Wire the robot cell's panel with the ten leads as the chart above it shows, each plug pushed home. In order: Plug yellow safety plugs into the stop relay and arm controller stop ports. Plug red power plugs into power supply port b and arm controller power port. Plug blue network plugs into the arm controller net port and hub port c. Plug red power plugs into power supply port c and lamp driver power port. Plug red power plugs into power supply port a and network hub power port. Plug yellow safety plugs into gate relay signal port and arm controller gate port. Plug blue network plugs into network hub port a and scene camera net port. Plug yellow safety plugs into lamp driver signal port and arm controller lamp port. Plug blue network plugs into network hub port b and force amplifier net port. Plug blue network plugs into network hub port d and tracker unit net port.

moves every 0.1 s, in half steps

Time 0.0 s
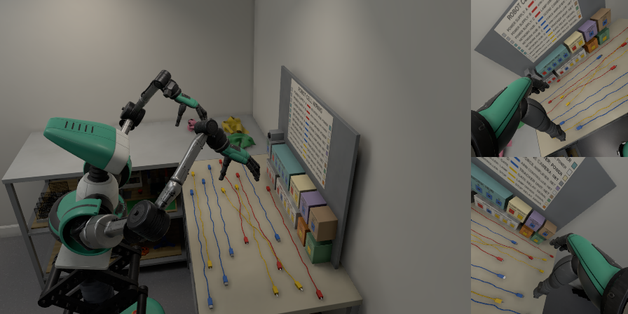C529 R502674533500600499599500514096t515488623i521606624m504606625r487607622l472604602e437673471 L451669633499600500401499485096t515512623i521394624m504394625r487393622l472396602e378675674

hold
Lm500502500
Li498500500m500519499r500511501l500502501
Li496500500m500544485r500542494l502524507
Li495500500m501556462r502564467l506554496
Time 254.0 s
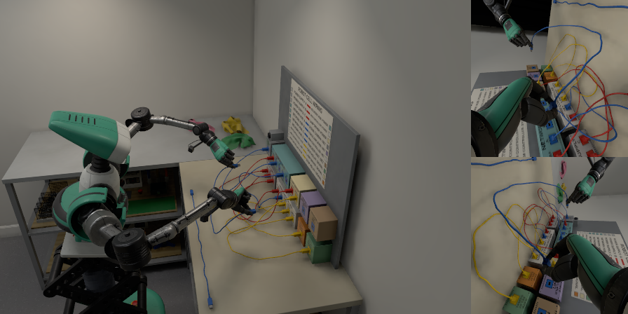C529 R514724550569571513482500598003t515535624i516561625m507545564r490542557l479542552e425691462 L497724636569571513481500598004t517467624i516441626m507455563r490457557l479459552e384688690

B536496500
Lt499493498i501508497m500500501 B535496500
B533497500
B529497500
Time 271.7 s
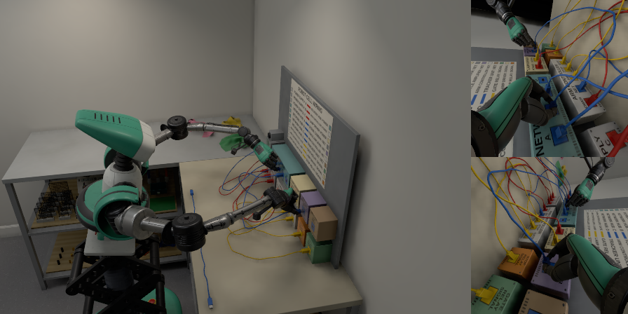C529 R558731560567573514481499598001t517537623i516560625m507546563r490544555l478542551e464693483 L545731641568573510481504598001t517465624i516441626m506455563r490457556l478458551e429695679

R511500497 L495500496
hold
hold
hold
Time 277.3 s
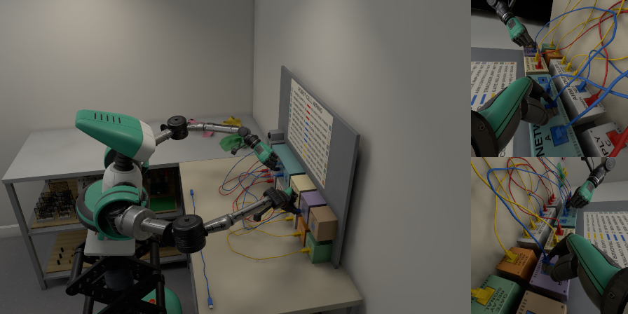C529 R558731560568571515479500598001t518537624i516560625m507546563r490544555l478542551e464695482 L545731641568573510481503598001t519465624i516441626m506455563r490457556l478458551e429695679

R511500497
R509500499501502498500
hold
Rt499530485
hold
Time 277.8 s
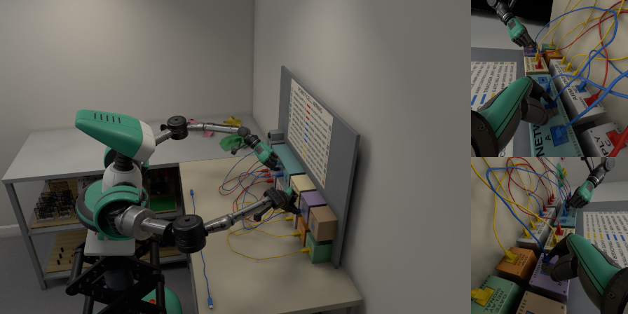C529 R558731561569571515480499598000t519538623i516561625m507546563r490544555l478542551e464695483 L545731641568573510481504598001t519465624i516441626m506455563r490457556l478458551e429695679

R509500497
hold
R508500494t498530485
R504500493
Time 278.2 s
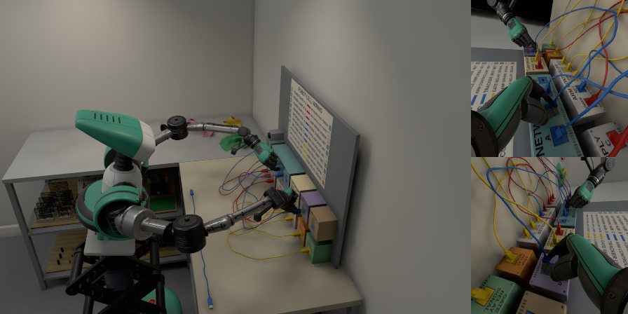C529 R558731560569571515480499598000t519538623i516561625m507546563r490544555l478542551e464695483 L545731641568573510481504598001t519465624i516441626m506455563r490457556l478458551e429695679

R502500492500502500500
R502500494500498500500
R502500494498490499500
R502500492498484499500t499530485i507466482
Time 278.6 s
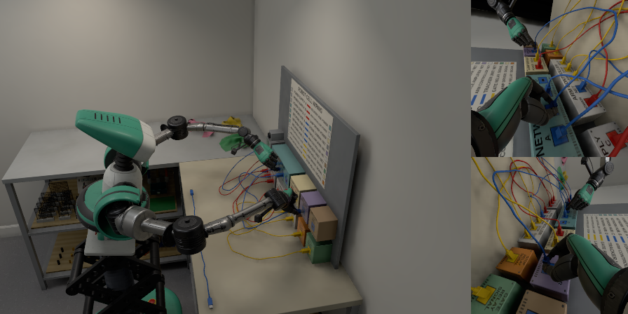C529 R558731560568571517475500597001t517538623i516561625m507546563r490544555l478542551e464696482 L545731641568573510481504598001t519465624i516441626m506455563r490457556l478458551e429695679

R502500494501482498500
R501498496501486498500e508504509
R503498499
hold
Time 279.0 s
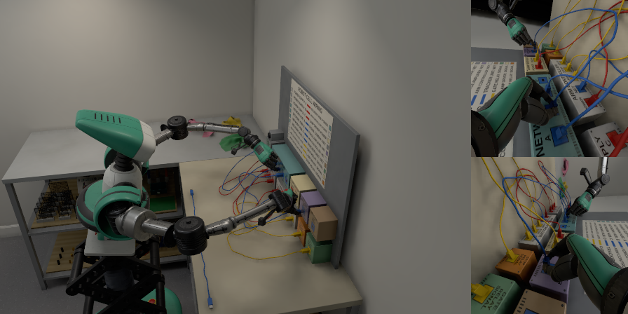C529 R558732559566571523468500595001t516538623i516561625m507546563r490544555l478542551e464697483 L545731641568573510481503598001t519465624i516441626m506455563r490457556l478458551e429695679

hold
R497500501
R495498503
R494498505
R492496504t503523490i505472486
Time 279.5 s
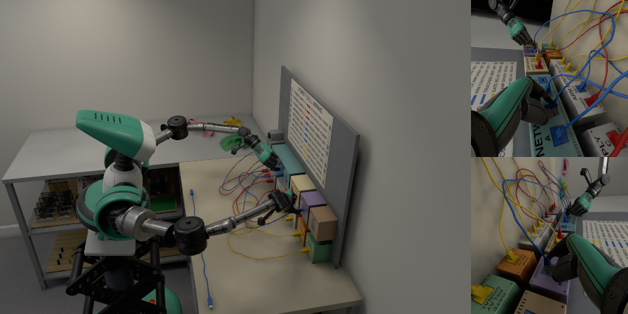C529 R557732559567571523468500595000t510538623i516560625m507546563r490544555l478542551e464697483 L545731641568573510481504598001t519465624i516441626m506455563r490457556l478458551e428695679

Rt505515495i503479491m500500499l500501499
Rt507511497i502484494
Rt509513496l501500500
R497498501i502486495
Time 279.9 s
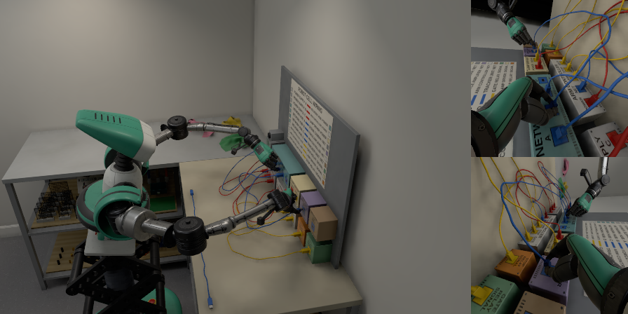C529 R557731560567571523468500595002t510535624i516559624m507546562r490544555l477543550e464697483 L545731641568573510481503598001t519465624i516441626m506455563r490457556l478458551e428695679

hold
hold
hold
L500500500t505472487i506530485
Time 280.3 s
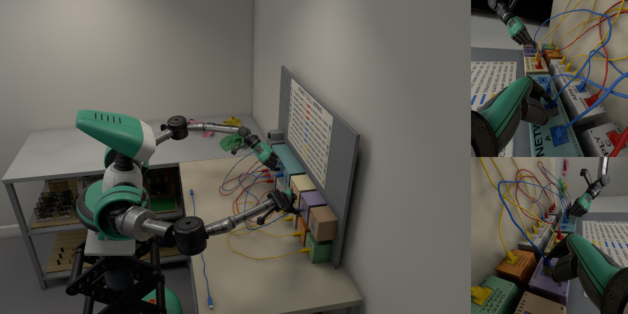C529 R557731560567571523468500595002t513535624i516559625m507546562r490544555l478542550e464697483 L545731641568573510481503598001t519465624i516441626m506455563r490457556l478458551e428695679

L504502501t502488496i502513495
Lt499500500i500499500
R500500500 L502502501t500501500i500499500
R500502500 L496500499t500502500i500499500
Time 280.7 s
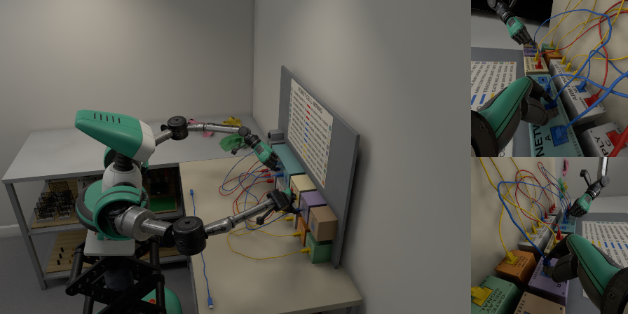C529 R556731560567571523468500595002t513535624i516559625m507546562r490544555l478542550e464697483 L545731641567573510481504598004t519466624i516439626m506455563r490457556l478458551e429695679

R494500498 L489496496t500502500i500499500
R480500496 L480490496t500504500i499496500
R467500492500502500500 L475484494t498509500i499490499m500499504r500501502l500500503
R453504483500506500500t504516495m500499501 L468480496i499492499m500500505r500502506l500502504
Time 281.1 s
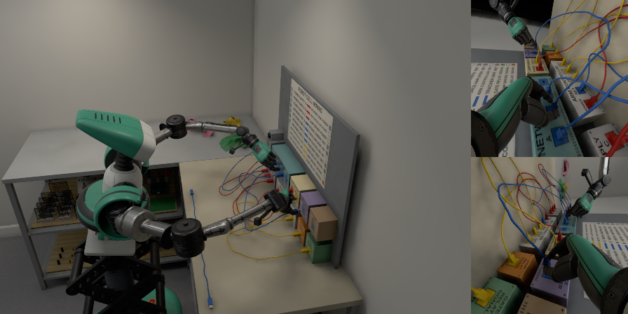C529 R553732559567571522468500595002t513535624i516559625m507546562r490544555l478542550e462696479 L542729640567573510481504598011t518471624i515435626m506455564r490457556l478458551e426694681

R445512474500512500500 L462480494502500501500t497505500m500501508r500502504l501503506
R441524462500522500500e446488439 L459482497503500499500i500499500m500501504r500502506l501501503e466478523
R439530453500528500500t504520493i503483493r500500501 L456486499m500500503r500501505
R439536447499530502500t505523491i504479491 L457488503503500499500m500500502r500501505l500500502
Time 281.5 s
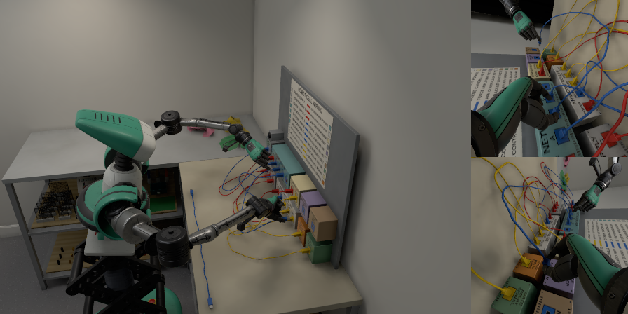C529 R542736551570571512482500598002t514535624i516559625m507545563r490544555l478542550e451695467 L534726640568572511481503598018t516476624i515430625m507456570r490460563l478460556e419690686

R442544444499530502500t505526489i505476489 L456490507i500501500r500500502
R449548444500532500500t505529487i505473487 L459486510503502499500m500500502r500500501
R452550445500532500500t506532484i506470484 L460486513m500500502l501500501
R456550446499532502500t506534483i506469483 L464482516503500499500
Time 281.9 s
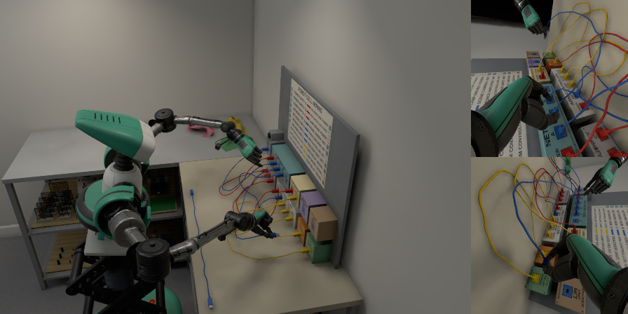C529 R529747537570571495508500600001t514536624i516559625m507545563r490544556l478542551e436700455 L524723642569571512482501598018t515476624i515430625m507456573r490460566l478460558e410690691

R458552447499530502500 L465482516m500500502
R465552453500526500500t506533484 L470480516l500501501
R472550462500522500500 L477480514500500500500
R479548468500518500500 L484478512
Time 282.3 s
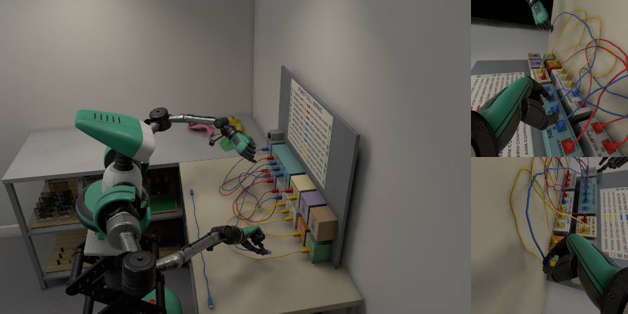C529 R523756529569571484523500597001t514536624i517559625m507545563r490544556l478542551e430704451 L518720645569571513481501598017t515476624i515430625m507456574r490460566l479461559e405690693

R481546473500514500500 L487478508503500499500
R484540478498510499500t506526488i504475488r500500499 L489480507e489488501
R489532482498508499500t505519493i502482493m500501499 L492484506
R493520489500506500500t505515495i502486495 L494488505
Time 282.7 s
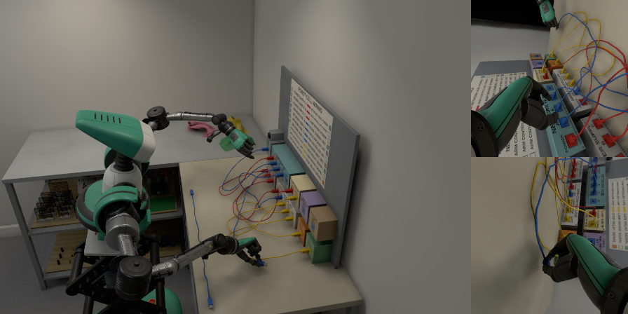C529 R520765523567571478531500595001t515536624i516559625m507545562r490544556l478542551e427707450 L516716647570570514481499598017t515476624i515430625m507456574r490460566l478461559e403688694

R495510496t503515495
hold
hold
R501498498
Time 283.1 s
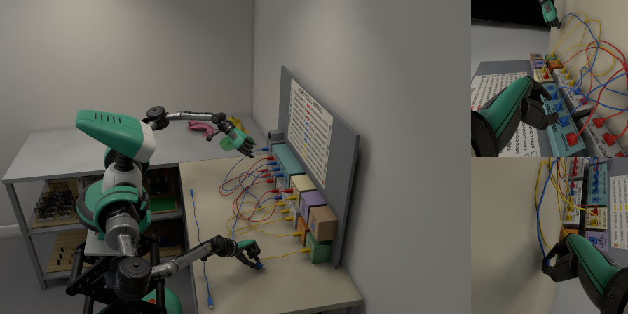C529 R519766523567571477533500595002t517535624i517560625m507546562r490544555l478542550e426708450 L516715647570570514481500598017t515476624i515430625m507456574r490460566l478461559e402688694

hold
hold
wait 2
R502500501
hold
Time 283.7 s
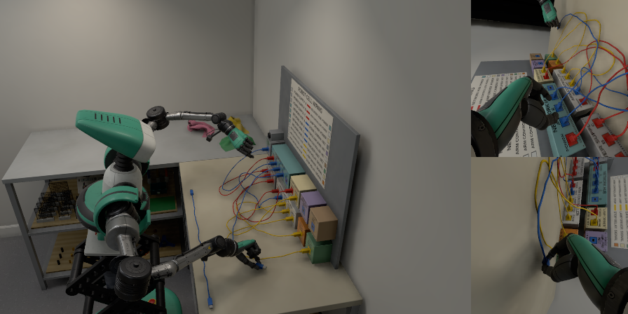C529 R519766523567571477533500595002t517535624i517560625m507546562r490544555l478542550e426708450 L516715647570570514481500598017t515476624i515430625m507456574r490460566l478461559e403688694

hold
hold
R500512500
R498522499498500499500
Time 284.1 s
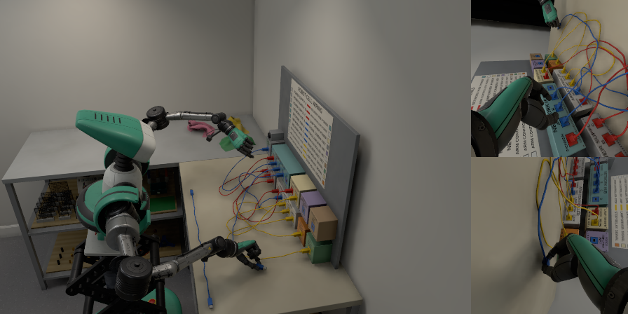C529 R519768523567571477533500594002t517535624i517560625m507546562r490544555l478542550e427708450 L516715647570570514481500598017t515476624i515430625m507456574r490460566l478461559e403688694

R498522499
R500514500
R500506500
R500506500t502519493i502482493m500499501
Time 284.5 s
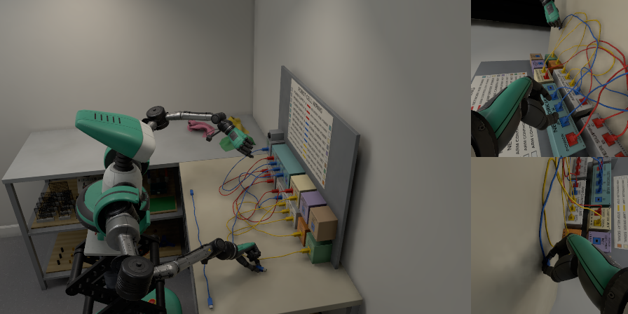C529 R519770523567570477533500595002t516535624i516560625m507546562r490544555l478542550e428708450 L516715647570570514481500598017t515476624i515430625m507456574r490460566l478461559e403688694

Rt503523491i503479491
Rt504526489i505476489
Rt503521492i503480492
R501502498t501507498i501493498
R501500498t500499500i500501500
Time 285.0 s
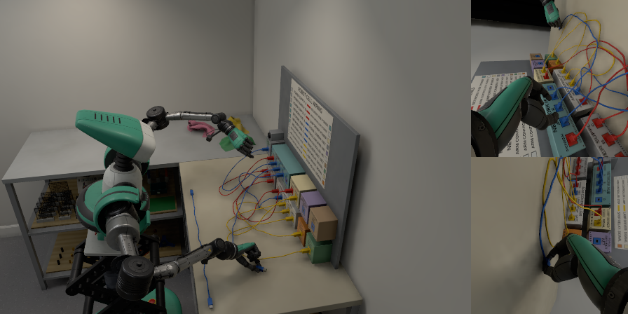C529 R519770523567570477533500595002t515535624i516560625m507545562r490544555l478542550e428708450 L516715647570570514481500598017t515476624i515430625m507456574r490460566l478461559e403688694

Rt500498500i500501500
R500500500i500502500 L500498500
Ri500501500
hold
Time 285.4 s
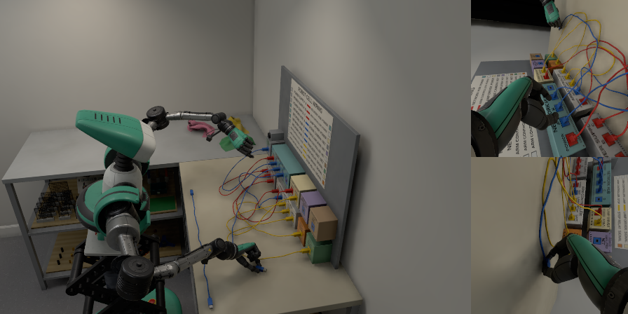C529 R519770523567570477533500595005t515533624i515562625m507545563r490544555l478542550e428708450 L516715647570570514481500598017t515476624i515430625m507456574r490460566l478461559e402688694

hold
R499500502500512500500
R499500502500520500500
R499500502500514500500
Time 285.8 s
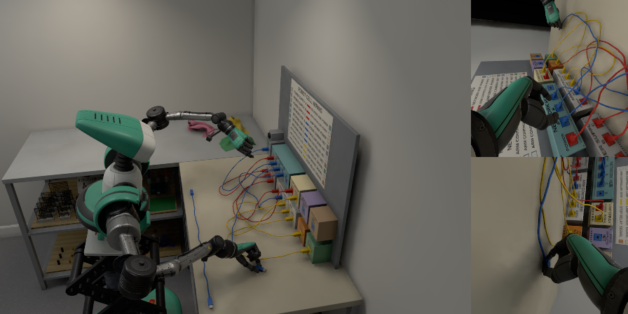C529 R519770523565570471541500591005t515533624i515562625m507545563r490544555l478542550e429708451 L516715647570570514481500598017t515476624i515430625m507456574r490460566l478461559e402688694

hold
hold
hold
Rt500505500i500497500m499499512r500497511l501497509
hold
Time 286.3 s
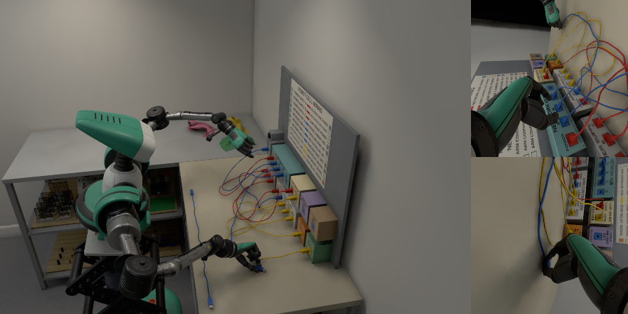C529 R519770523565570471541500591005t515533624i515562625m507544565r490542557l478541552e430707451 L516715647570570514481500598017t515476624i515430625m507456574r490460566l478461559e402688694

Rt501500500i500499500
Rt501504499i501496499m500501502r500500502
Rt501509497i501492497m500500497r500500497l500501498
Rt501506498i501495498l501500497
